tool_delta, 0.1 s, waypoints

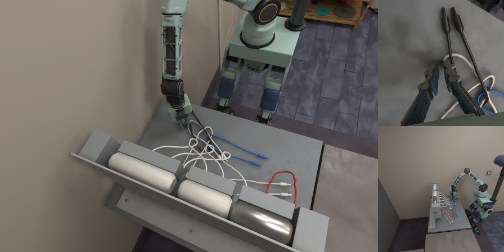R -149 920 510, 0 100 0, 96 0 29, 13. Base. Camera 948, -12 87 47, 99 14 0

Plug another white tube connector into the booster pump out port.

R500507505500500500500 B500500500
